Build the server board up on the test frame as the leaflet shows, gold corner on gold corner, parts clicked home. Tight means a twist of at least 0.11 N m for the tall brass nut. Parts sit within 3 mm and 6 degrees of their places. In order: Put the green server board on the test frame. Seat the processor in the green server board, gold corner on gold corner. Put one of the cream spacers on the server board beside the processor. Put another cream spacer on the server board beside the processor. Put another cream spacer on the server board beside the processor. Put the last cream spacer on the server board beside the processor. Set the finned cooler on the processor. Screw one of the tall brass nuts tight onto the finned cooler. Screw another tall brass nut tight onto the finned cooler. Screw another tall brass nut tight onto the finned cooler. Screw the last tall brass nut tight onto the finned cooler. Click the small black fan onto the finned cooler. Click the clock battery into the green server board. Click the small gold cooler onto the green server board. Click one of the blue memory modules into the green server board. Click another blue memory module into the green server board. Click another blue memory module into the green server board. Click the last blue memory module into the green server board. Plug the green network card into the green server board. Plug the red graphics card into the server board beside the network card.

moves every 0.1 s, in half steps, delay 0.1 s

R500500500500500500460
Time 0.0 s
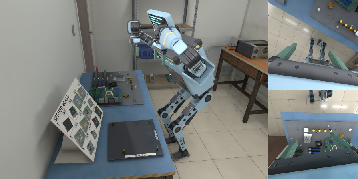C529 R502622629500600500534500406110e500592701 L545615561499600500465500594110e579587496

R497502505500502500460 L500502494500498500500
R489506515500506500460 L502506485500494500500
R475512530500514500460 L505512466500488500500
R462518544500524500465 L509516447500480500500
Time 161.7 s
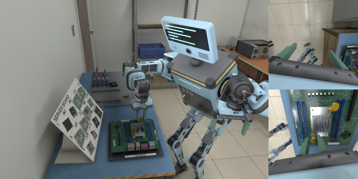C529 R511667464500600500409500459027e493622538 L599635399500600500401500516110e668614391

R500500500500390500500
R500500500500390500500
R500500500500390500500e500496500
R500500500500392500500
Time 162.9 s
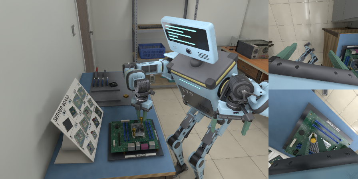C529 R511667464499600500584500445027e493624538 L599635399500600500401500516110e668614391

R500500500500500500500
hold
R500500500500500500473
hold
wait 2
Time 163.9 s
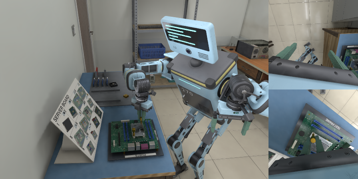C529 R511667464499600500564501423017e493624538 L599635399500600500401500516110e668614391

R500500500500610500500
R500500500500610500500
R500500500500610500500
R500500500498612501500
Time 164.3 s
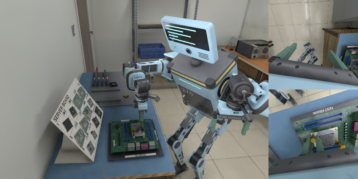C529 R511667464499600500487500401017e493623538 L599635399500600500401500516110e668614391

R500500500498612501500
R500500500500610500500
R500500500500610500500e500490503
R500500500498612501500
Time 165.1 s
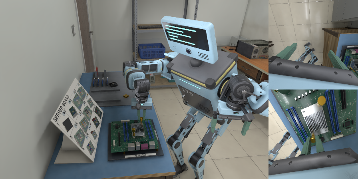C529 R511667464500600500403500523017e493621538 L599635399500600500401500516110e668614391

R500500500500610500500
R500500500500610500500e500492503
R500500500500610500500
R500500500500612500500
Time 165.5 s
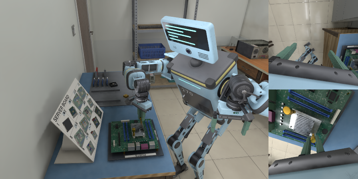C529 R511667464500600500451500587017e493620538 L599635399500600500401500516110e668614391

R500500500500612500500
R500500500500610500500
R500500500500592500500e502488499
R500500500500550500500
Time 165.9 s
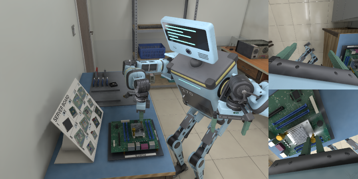C529 R511667464500600500530500595017e494618539 L599635399500600500401500516110e668614391

hold
hold
R500500500500502500500
hold
R500500500500502500528
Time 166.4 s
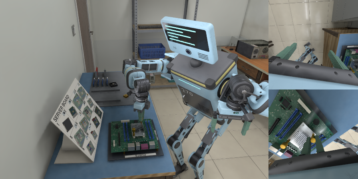C529 R511667464500600500542500591016e494618539 L599635399500600500401500516110e668614391

hold
hold
hold
hold
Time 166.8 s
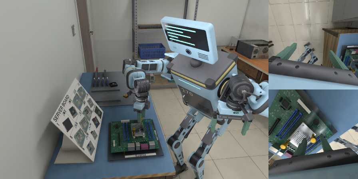C529 R511667464500600500543500590044e494618539 L599635399500600500401500516110e668614391

hold
R500496500
R500484500
R498472507500498500500
R493466522500496500500
R489468545500492500500
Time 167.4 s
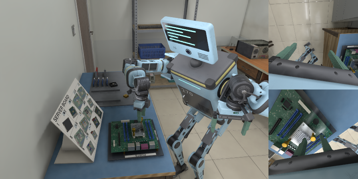C529 R510663465500600500542500591044e493615541 L599635399500600500401500516110e668614391

R482474574500486500500
R478480596500478500500
R476488606500474500500
R477492608502472499500
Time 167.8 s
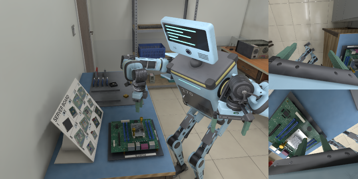C529 R507658482499600499530501595044e488615559 L599635399500600500401500516110e668614391

R479494609502468499500
R479498609502466499500
R480500611501464502500e507508608
R483500608501462502500e514510610
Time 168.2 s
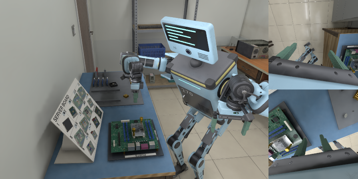C529 R502657506500600499506501600044e488617583 L599635399500600500401500516110e668614391

R485500604502462499500e521514606
R483502602502462499500e530512604
R485502601502462499500
R488502601502464499500
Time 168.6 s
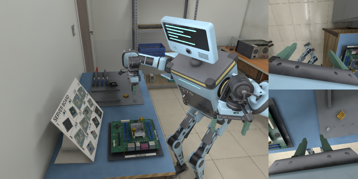C529 R499657529499600499477501597044e494620607 L599635399500600500401500516110e668614391

R488504601500464500500
R489504600500462500500
R490504601503462500500
R490504604501462502500
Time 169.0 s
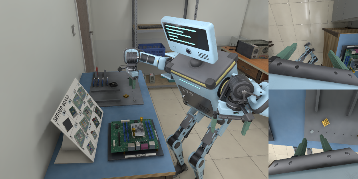C529 R497658549500600499454501589044e503623623 L599635399500600500401500516110e668614391

R491506606500462500500
R493508607502462499500
R494510609502464499500
R494512609500466500500e594520556
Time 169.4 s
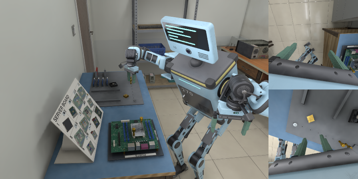C529 R495660575500600500429500570044e527627644 L599635399500600500401500516110e668614391

R495514610501468502500e597512548
R497518609501470502500e598494539
R497524606500474500500e600470532
R499530596500478500500e584470520
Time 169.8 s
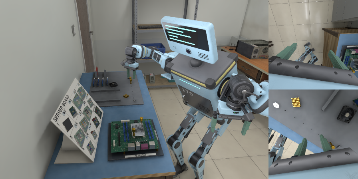C529 R494664599500600499415500552044e549626653 L599635399500600500401500516110e668614391

R499532575501484502500e562490513
R499532551501490502500
R499530530
R501522513500498500500
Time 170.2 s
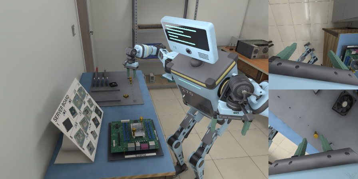C529 R494670613500600500410500543044e558625655 L599635399500600500401500516110e668614391

hold
hold
hold
hold
hold
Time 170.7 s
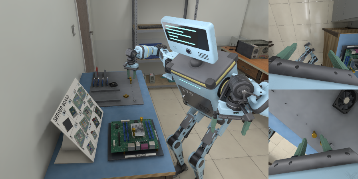C529 R495672614500600500409500542044e559625655 L599635399500600500401500516110e668614391

R499502498
hold
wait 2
R496506498502500499500
R492512499502498499500
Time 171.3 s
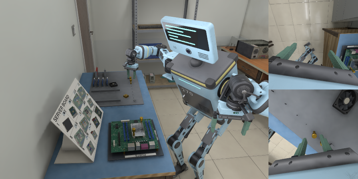C529 R494673614500600500409500542044e558625655 L599635399500600500401500516110e668614391

R493518501
R497522500
R500522500
R500518500
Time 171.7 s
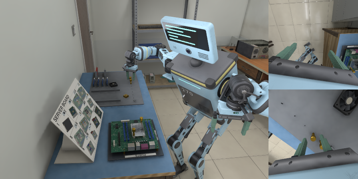C529 R493678614500600500409500542044e558625655 L599635399500600500401500516110e668614391

hold
R500502500
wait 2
R500500500500500500460
R500500500500500500460
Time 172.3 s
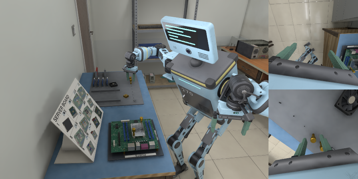C529 R493679614500600500409500541044e558625655 L599635399500600500401500516110e668614391

R500500500500500500460
hold
hold
hold
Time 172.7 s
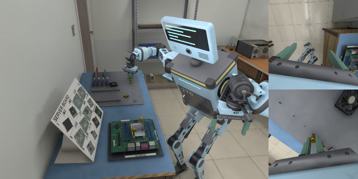C529 R493679614500600500409500541017e558625655 L599635399500600500401500516110e668614391

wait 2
R500496500
R500490500e500504500
R500484500e501508502
R500478500
R499474498
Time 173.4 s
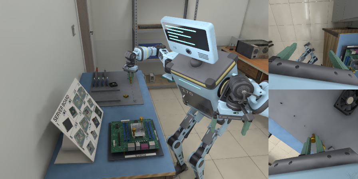C529 R493677614500600500409500541017e558625655 L599635399500600500401500516110e668614391

R500472494
R502466472500496500500
R502462445500490500500
R503466418500484500500
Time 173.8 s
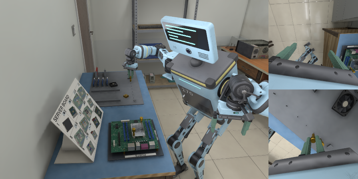C529 R493669610500600500408500539017e553624654 L599635399500600500401500516110e668614391

R504474398500478500500e419506478
R504480393500474500500
R503484391499470498500
R505488390499468498500
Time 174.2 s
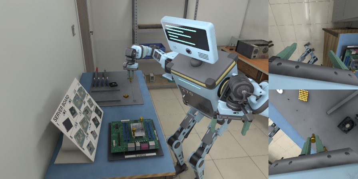C529 R494664588500600501403499523017e534625648 L599635399500600500401500516110e668614391

R503490388500466500500
R503492391500464500500
R504494393499462498500
R504494395499464498500
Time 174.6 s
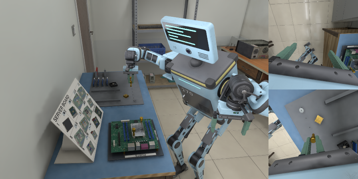C529 R494662564500600501400500496017e512626633 L599635399500600500401500516110e668614391

R504496395500464500500e418502409
R504496398498462501500
R504494398498462501500
R502496400500462500500
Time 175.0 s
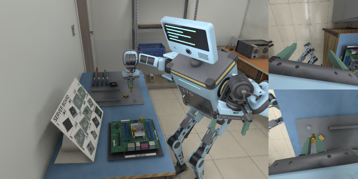C529 R495660542500600501405500468017e496627612 L599635399500600500401500516110e668614391

R502498400500462500500
R505498400499462498500e466490400
R504498398497464500500e475480405
R504496395498464501500e481480400
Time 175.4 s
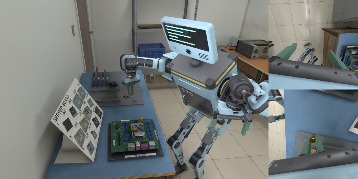C529 R496660522501600501416501445017e489626595 L599635399500600500401500516110e668614391

R504498393498462501500e489474396
R503500391500464500500e496476398
R503498391498466501500e503482397
R505500390498468501500e510488396
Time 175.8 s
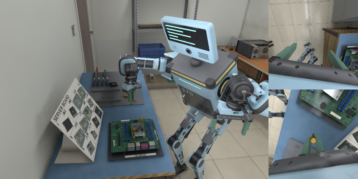C529 R496659496500600502437501423017e487621566 L599635399500600500401500516110e668614391

R505500390498472501500
R503504394498476501500
R502506402497478500500
R502508426497484500500
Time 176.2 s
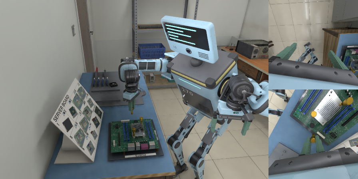C529 R497660472500600501454501411017e491619544 L599635399500600500401500516110e668614391

R501512449498492501500
R499516474
R499520493500498500500
R498514501
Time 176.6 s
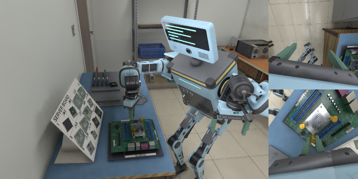C529 R497663463499600501460500409017e494621538 L599635399500600500401500516110e668614391

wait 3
R500500500
hold
R502502499
R503504500499502498500
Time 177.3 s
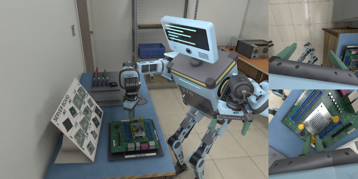C529 R497664463499600501460501408017e494621538 L599635399500600500401500516110e668614391

R501508502
R500508500
R500510500
R500510500
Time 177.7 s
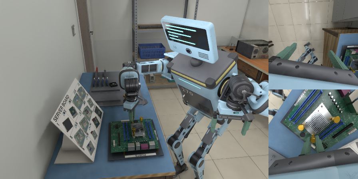C529 R497665463500600500459500409017e493622538 L599635399500600500401500516110e668614391

R500510500
R500508500
hold
hold
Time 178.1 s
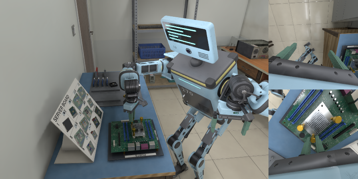C529 R497667463500600500459500409017e493623538 L599635399500600500401500516110e668614391

R500504500498528501500
R500504500498560501500
R500504500500586500500
R500504500500604500500
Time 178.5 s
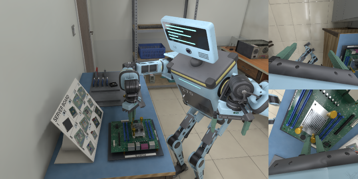C529 R497667463500600500428500431017e493623538 L599635399500600500401500516110e668614391

R500504500500610500500
R500504500500612500500
R500504500500612500500e500494497
R500504500500612500500
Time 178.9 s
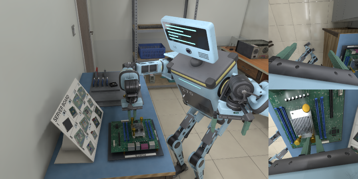C529 R497667463500600500400500506017e493623538 L599635399500600500401500516110e668614391

R500504500500612500500
R499504498500612500500
R499504498500612500500
R499504498500612500500
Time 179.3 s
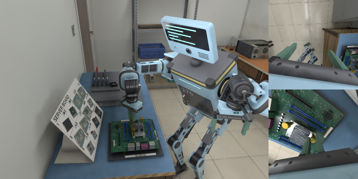C529 R497667463500600500438500578017e493622538 L599635399500600500401500516110e668614391

R499504498501612502500
R500504500501612502500
R500504500500612500500e500492497
R500504500500614500500
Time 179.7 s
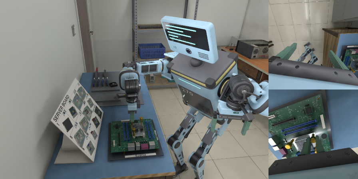C529 R497667463500600500516500599017e493622539 L599635399500600500401500516110e668614391

R500504500500612500500
R500502500501610502500
R500502500501596502500
R500502500500574500500
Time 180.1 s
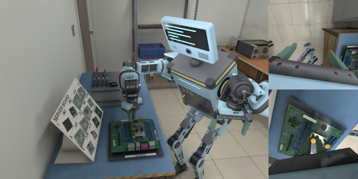C529 R497667463500600500581500559017e493621539 L599635399500600500401500516110e668614391

R500502500500542500500
hold
hold
hold
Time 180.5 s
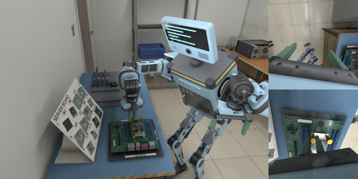C529 R497667463500600500590500543017e493621539 L599635399500600500401500516110e668614391

R500504500500500500510
hold
hold
hold
R498498501500480500500
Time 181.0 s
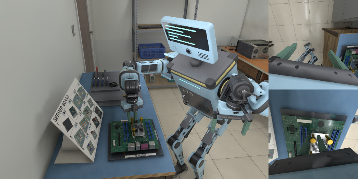C529 R497668463500600500590500543027e493621539 L599635399500600500401500516110e668614391

R498498501500442500500
R500500500500410500500
R500500500500396500500
R502500499500390500500
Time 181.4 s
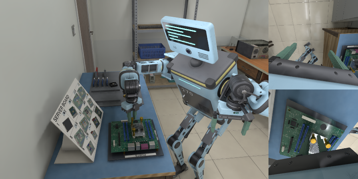C529 R497668463500600500560500580027e493622539 L599635399500600500401500516110e668614391

R500500500500388500500
R500500500500388500500
R500500500500390500500
R500500500500390500500
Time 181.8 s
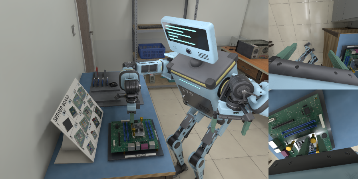C529 R497668463500600500481500598027e493623538 L599635399500600500401500516110e668614391

R500500500500392500500
R500500500500390500500
R500500500500388500500e500496500
R500500500500390500500
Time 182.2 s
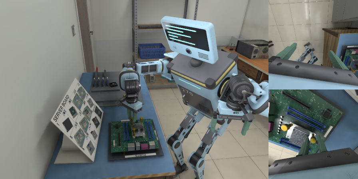C529 R497668463500600500415500552027e493623538 L599635399500600500401500516110e668614391

R500500500500390500500
R500502500500390500500
R500500500500390500500
R500500500502388499500
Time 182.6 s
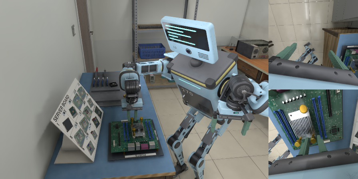C529 R497668463499600500404499473027e493623539 L599635399500600500401500516110e668614391

R500500500502388499500
R500500500500390500500
R500500500500390500500
R500500500500390500500
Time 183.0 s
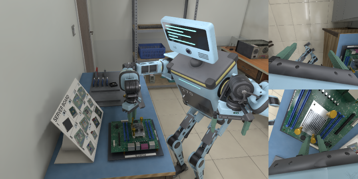C529 R497668463500600500456500410027e493624538 L599635399500600500401500516110e668614391

R499500498500390500500
R500500500500390500500
R500500500500388500500
R500500500502390499500
